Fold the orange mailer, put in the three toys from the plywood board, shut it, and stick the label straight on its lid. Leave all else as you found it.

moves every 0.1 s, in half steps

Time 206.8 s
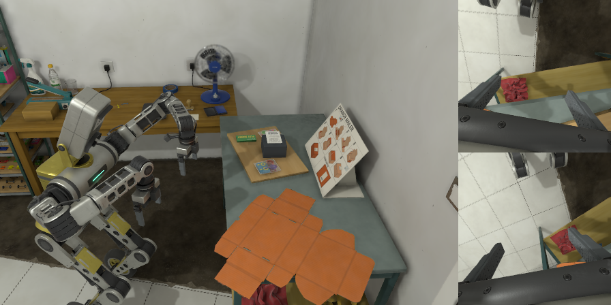C536 R425740483500600500534500594110e377697431 L454742556500600500533500594110e426699622

hold
R500494500 L500494500
R500480500e500482500 L500480500e500482500
R500464500e500464500 L500464500e500464500
R500458500e500456500 L500458500e500456500
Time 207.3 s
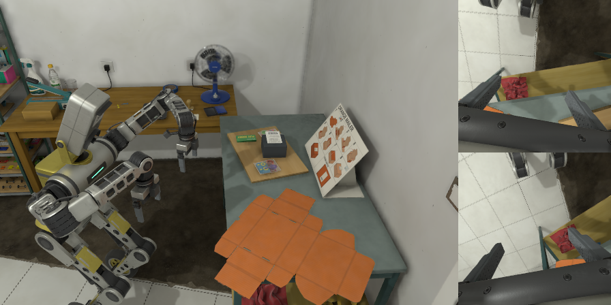C536 R425735483500600500534500594110e376693431 L454737556500600500533500594110e426695621

R500466500e501462499 L500466500e500462500
R500480500e501476499 L500480500e501476501
hold
R500500500
L500498500
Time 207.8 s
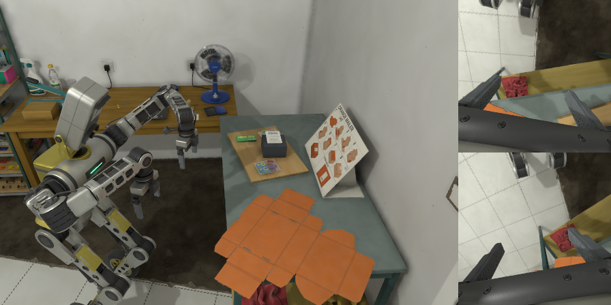C536 R425731483500600500534500594110e377687431 L454733556500600500533500594110e426690622

hold
hold
R487538496501518499490
R471578492506534497480
R464594488507540496500
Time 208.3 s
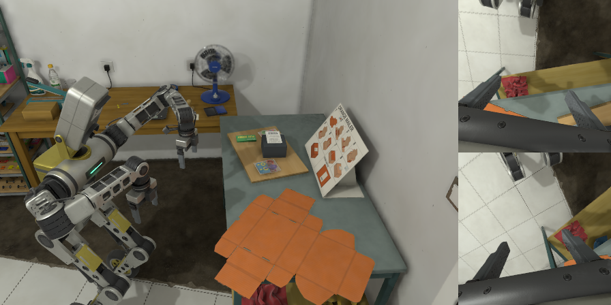C536 R421742482502600502548497587090e375691427 L454733556500600500533500594110e426690622

R469586490506538497500e473530464
R480552495504524498500e482516481
R493516499
L500500500
hold
R500500500
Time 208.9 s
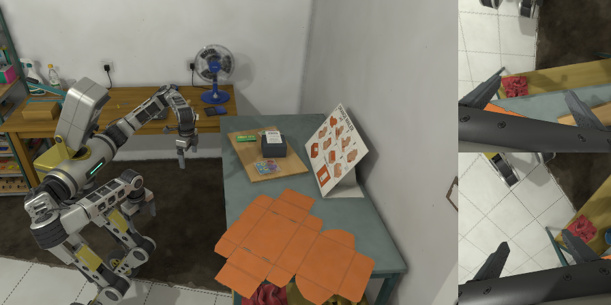C536 R417751481503600504560494579090e371695422 L454733556500600500533500594110e426690622

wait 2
L501500499499502499500
L506502497497506497500
L511504494497510494500
L515504490497514492500
L518504487494518489500
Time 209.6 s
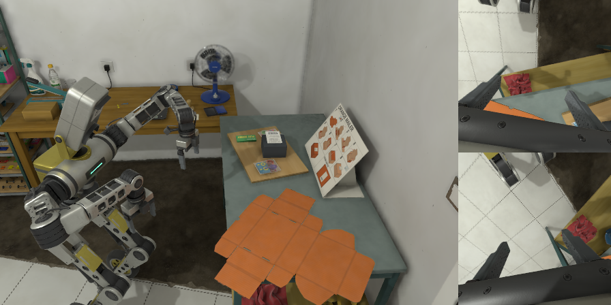C536 R417751481503600504560495580090e371695422 L456734555504600498540501592110e426691622

L522504485493522488500e500500500
L528506482492526485500e499500501
L530504479491530480500e500504503
L533502476492534476500
L536500473492538473500
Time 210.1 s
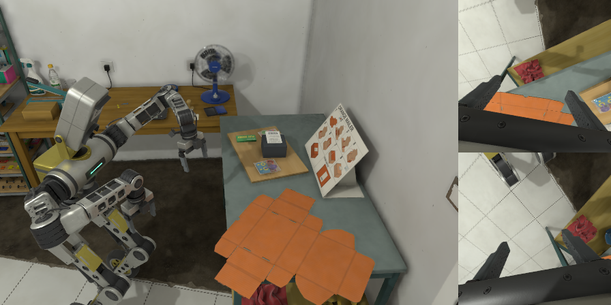C536 R417751481503600504560495580090e371695422 L463735550518598488562498578110e426692622

L539498470493542472500
L541496470495546468500e500504503
L543490466497550462500
L543484463499552458500
L543482460500556453500
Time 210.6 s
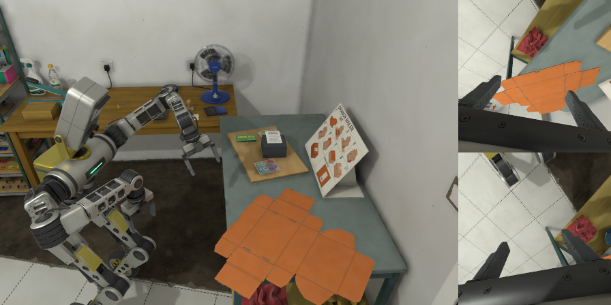C536 R417751481503600504560494580090e371695422 L475733541539587472586476544110e427694623

L541476459503558448500
L535468456505560442500
L532462454508562436500
L528454452509562432500
L518446451510562425500
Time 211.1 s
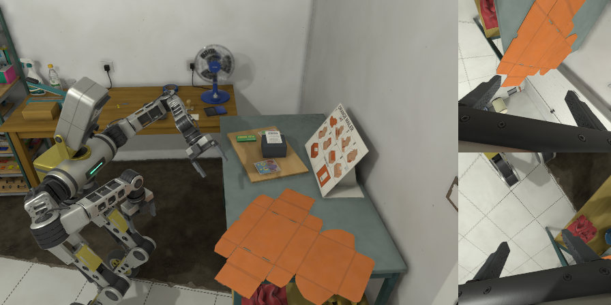C536 R417751481503600504560495580090e371695422 L485724529558562447569428493110e428699625

L508436450511562415500
L494428451513560408500
L477424454512560399500
L458422460511558392500
L440424468509554388500e494526519
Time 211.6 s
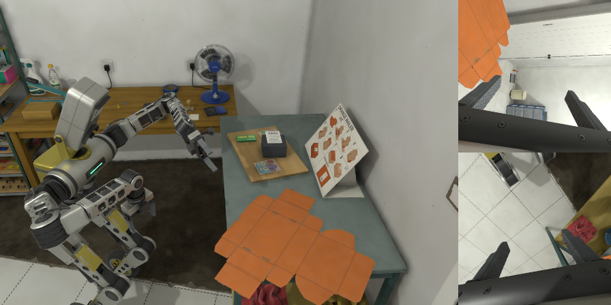C536 R417751481503600504560495580090e371695422 L481704516555516418476409466110e427703629

L421432476508550387500e494528519
L406446486505548384500
L394462496502546384500
L385482502502544384500e493524513
L383500508500542385500e493520513
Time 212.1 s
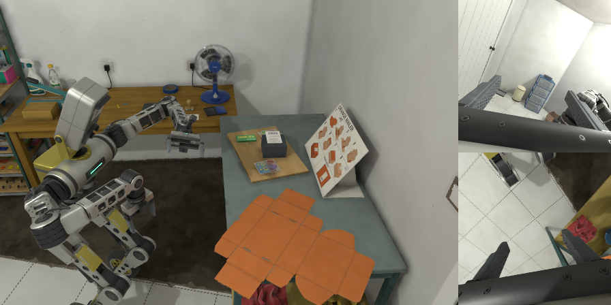C536 R417751481503600504560495580090e371695422 L455692513510483402401487493110e425711634

L384522512500544385500e497512506
L396548518503546388500e501512501
L414568518505546395500e508506491
L438584519510544405500e512504487
L462592520516542413500e518500478
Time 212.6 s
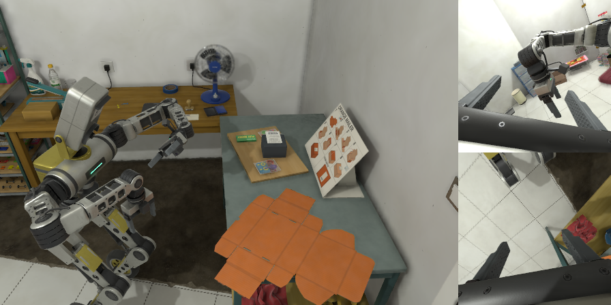C536 R417751481503600504560494580090e371695422 L430706517459505409441575531110e425713633

L488596522520538423500e518498478
L509594522525534430500e520496472
L525590523529530437500e520496472
L538586527531528444500e522496468
L546580530532524448500e517492473
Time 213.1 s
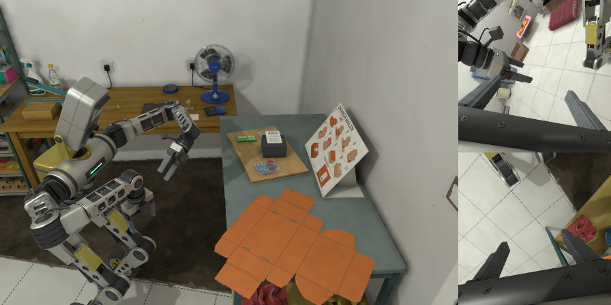C536 R417751481503600504560495580090e371695422 L433731523452555432508581559110e431713626

L555570532534520452500e517490470
L559558533533518456500e516494471
L561550535531516461500e515496473
L559542536531514464500e513496474
L558532535530512468500e512494476
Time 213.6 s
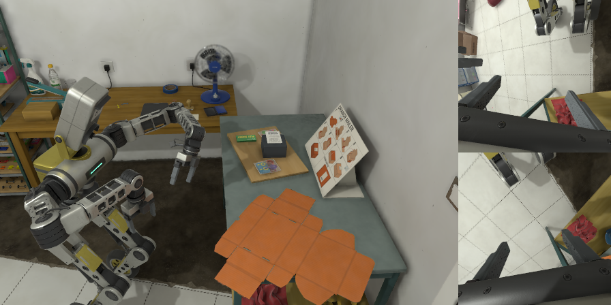C536 R417751481503600504560495580090e371695422 L448746533471587461546549574110e435711619

L555524535529508472500e511496477
L551518534528506476500e509494478
L543512530525506479500e507496484
L539508526522504482500e507498484
L533504523518502484500e507498484
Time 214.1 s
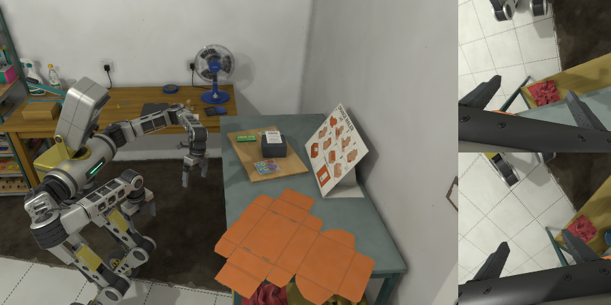C536 R417751481503600504560495580090e371695422 L461751542489598485558519579110e437710614

L528502520515502487500e504498490
L520500516512502490500e504498490
L515500511508502494500e504498490
L509500505506500497500e501500496
L504500504
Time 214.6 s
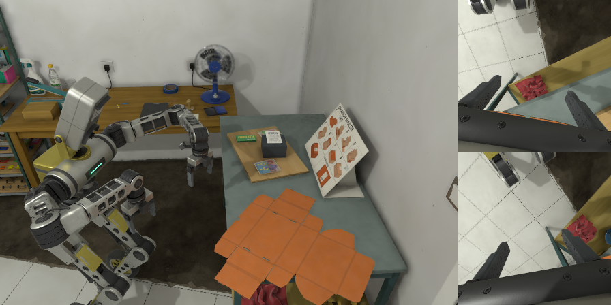C536 R417751481503600504560495580090e371695422 L466751545496600495561506579110e438710612

L501500501
hold
hold
B500500502
B501500511
B504500526
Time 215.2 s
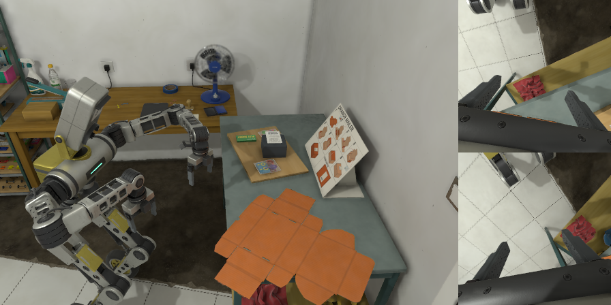C536 R419751483503600504559494581090e372695423 L466751548497600496559505581110e437710613

B506500543
R501500501 L500502503 B508500556
B508501564
R501500501 L500500503 B508501566
B508501563
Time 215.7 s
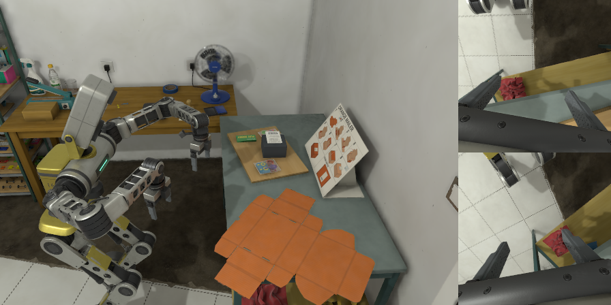C536 R433751501502600505539495592090e399695431 L465751576498600495539506592110e423710631

B507500554
B506500540
R499500499 L500500497 B503500524
B503500507
L500500497 B509500494
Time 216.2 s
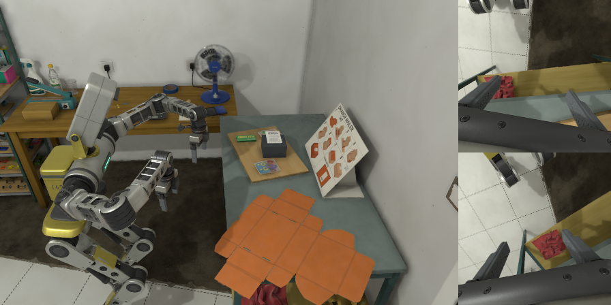C536 R438751510502600505530495595090e415695439 L463751588498600495530506595110e412710640

R500500497 B521500486
L504502498 B534499480
B545499473
B553498468
L501500499 B559498465
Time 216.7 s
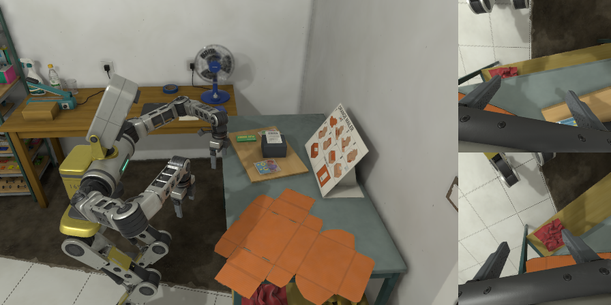C536 R458751501502600505539494592090e426695433 L489751575498600495539506592110e441710633

B563498463
B564498461
B562498462
R499500499 B558498465
B551498470
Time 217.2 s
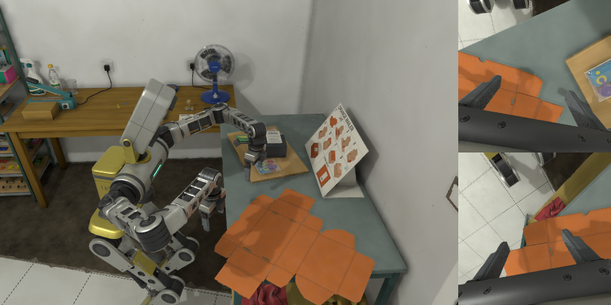C536 R485751483503600505551494586090e444695420 L527751552497600495551506586110e487710617

B542499475
B531499481
B518500488
R499498501 L497498503
L497498503
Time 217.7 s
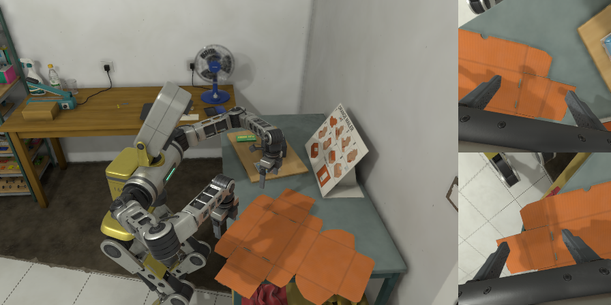C536 R494751476503600505555495583090e451695414 L539751543497600496555505583110e507710607

hold
hold
hold
hold
R503540500 L501540501500500500492
R506578500 L503578503500500500484
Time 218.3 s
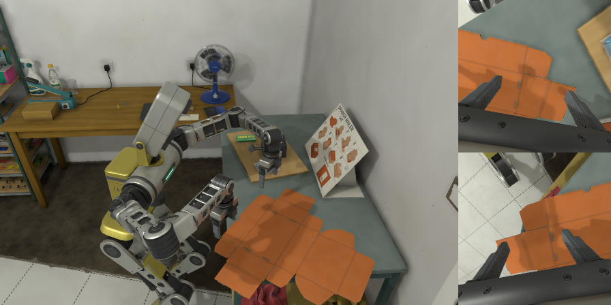C536 R494754476503600504555495583090e452696414 L539754544497600496555505583102e506712608

R507596501 L503596503
R506594503500498500500 L501592501500498500496
R504592504e521536506 L500592500
R506586505e520532508 L497586497
R506562505 L496562496
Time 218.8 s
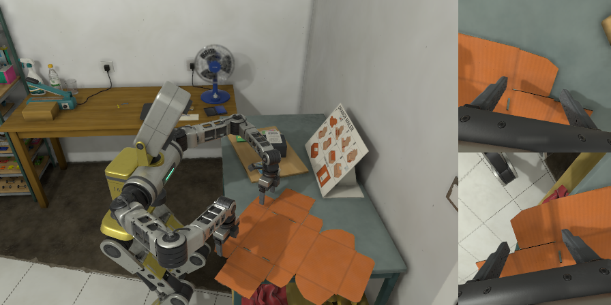C536 R496779477503600504555495584090e458707415 L539779544497600496554505584090e506722609

R503534506 L496534493
R502512504 L497514494
R501504501
L497506497
hold
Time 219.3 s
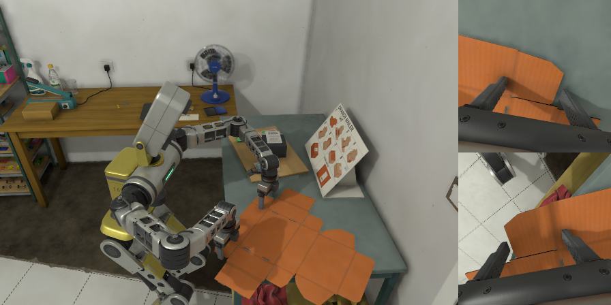C536 R496783478503600505554494584090e459709416 L539783543498600497554504584091e507724609

R501502501
R504502504 L494504492
R507500510 L491504489
R509500514 L488502483
R507496512 L488498483
R507480510 L490482485
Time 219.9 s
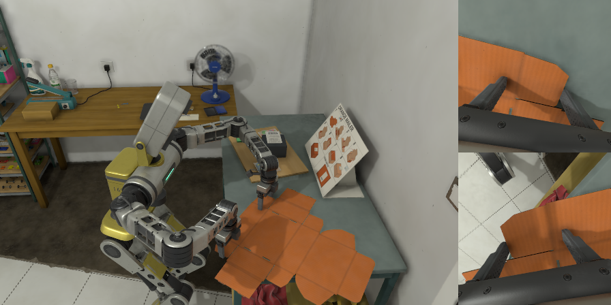C536 R497783480502600504555495584092e461709417 L538783542498600497554503584092e507724608

R509460514 L487462482
R521432533e503486503 L478434465e505468486
R530420544e517460529 L470422453494502503507
R515454522507500496500 L484456476
R488502483508500494486 L510504515489502506490
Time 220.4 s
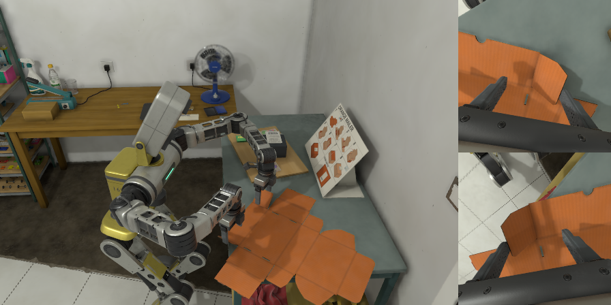C536 R501769484503600504555495584090e463702421 L535769537498600496554504584091e508717605

R470524456508500494500 L528524540490500507487
R472524457508500494486 L528524543492500506477
R484544474510500493500 L518544528489500506500
R494560492512500493500 L506558508488500507500
R499542499508500494500 L500542500492500506500
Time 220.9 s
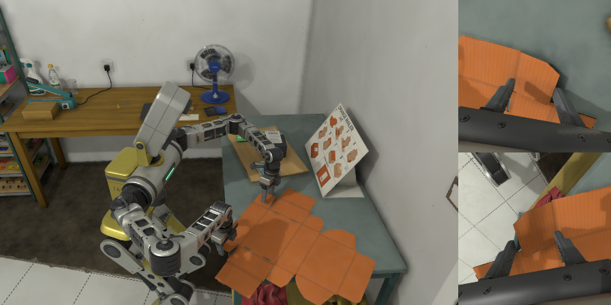C536 R495780476508599513554485583066e452710410 L540780545491599487554516583066e505723612

hold
L500500500
hold
R501500501
R509496511 L500500492500502500500
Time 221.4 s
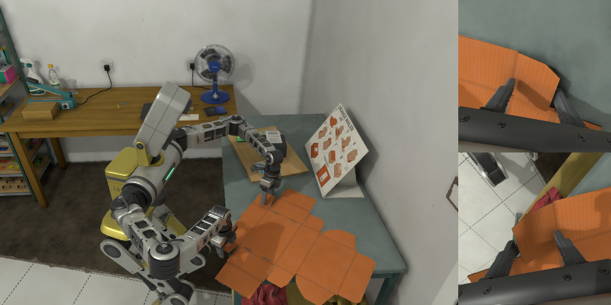C536 R496781477510599514554483582066e452711409 L540782544490598485554518583066e505724612

R518488519503500500500 L499494483
R521466525510500495500 L491464475492502506500
R522444532514500488489e497478503 L479432467483500509490
R531446543511500483500 L469436452480502503500
R536464550502500480484 L464460445481502496484
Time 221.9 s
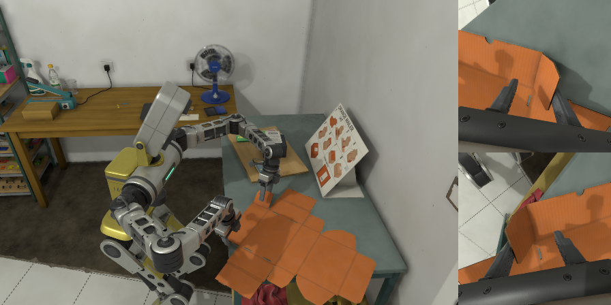C536 R502771485518596521552473581066e454707412 L535770536488596475554527579051e505722611

R536480555497500480500 L461480442483500489500
R537494557492500482500 L460496443485500486500
R534514551495498482500 L463516449484500488500
R528530543501498479500 L467532456481502491500
R518542531501498479500 L475544468481502494500
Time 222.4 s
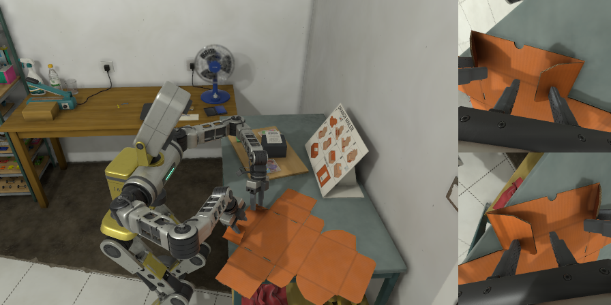C536 R510773498535592518546466582050e465706423 L526773522498592461558533574050e505725612

R510546518499498483500 L485548481483502495500
R505530510501498490500 L494534492
hold
L499506499
hold
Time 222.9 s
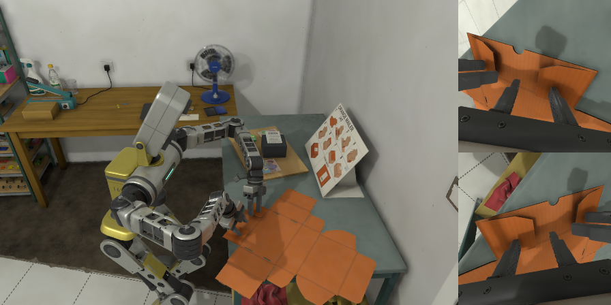C536 R511778500541589518543464583050e467710424 L524778520500590456559536572050e504729614

R500502500499500501500 L500502500500500500500e501490499
R496488493484504499500e509472522 L506486508505496486500e497480506
R487472485469510498494 L512466519509492470494
R470462477460512496500 L515456539510490460500
R456466467457514496491 L517462555511486459486
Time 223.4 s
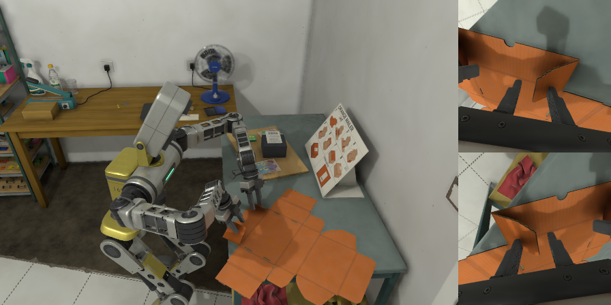C536 R507772496544590494548483586036e470701431 L527771526523590463561517578036e502724617

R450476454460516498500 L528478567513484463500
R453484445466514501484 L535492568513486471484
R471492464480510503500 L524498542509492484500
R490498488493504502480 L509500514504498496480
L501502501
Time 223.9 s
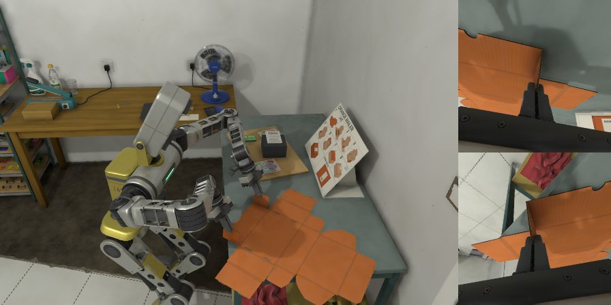C536 R499769488542586472556500583002e470694437 L532769537542586472556500583002e497722624

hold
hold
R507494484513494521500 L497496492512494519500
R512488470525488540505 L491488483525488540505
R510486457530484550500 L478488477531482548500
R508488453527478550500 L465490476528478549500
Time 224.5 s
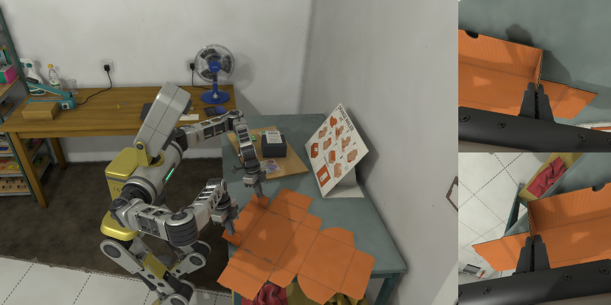C536 R501767482522597487549500587003e463698424 L530767534522597487549500587003e505718612

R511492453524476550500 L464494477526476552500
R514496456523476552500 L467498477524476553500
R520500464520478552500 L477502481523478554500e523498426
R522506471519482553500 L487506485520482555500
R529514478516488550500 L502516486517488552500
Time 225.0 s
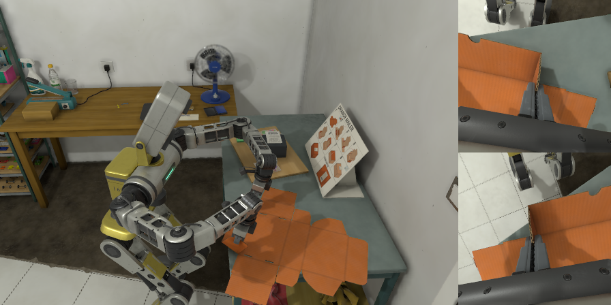C536 R505766472474596509531499595003e464707421 L524765529475597508531500595003e512717592

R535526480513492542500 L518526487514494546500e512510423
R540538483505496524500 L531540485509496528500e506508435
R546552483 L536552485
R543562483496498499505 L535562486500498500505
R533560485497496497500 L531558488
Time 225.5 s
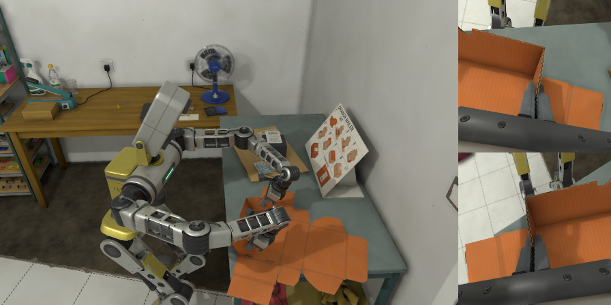C536 R515771468454587515529499596003e474716434 L532771526454588514528500596003e514719576

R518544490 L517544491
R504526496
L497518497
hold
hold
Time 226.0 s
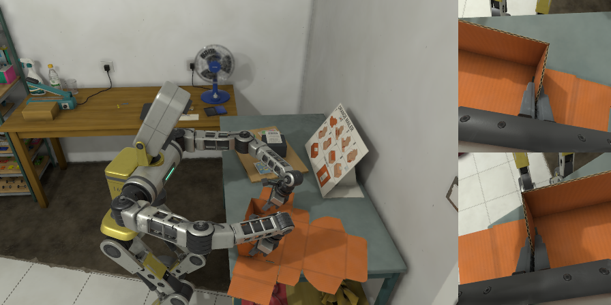C536 R518775467455588514528499596003e476718436 L535775525455588513528500596003e514721573

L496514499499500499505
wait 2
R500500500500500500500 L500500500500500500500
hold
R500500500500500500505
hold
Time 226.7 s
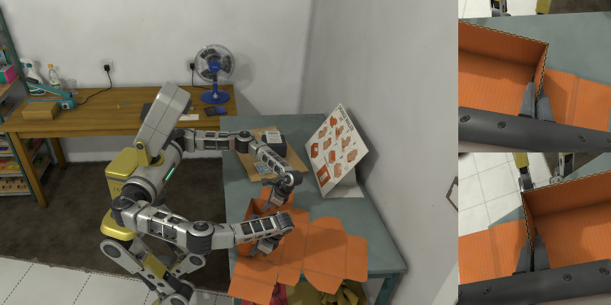C536 R518775467455588514529499596003e475718436 L534775525455588513528500596003e514721573

hold
R500502500500498500527 L501502499500500500527
hold
hold
hold
R511496497497500494517 L513496498498500496517
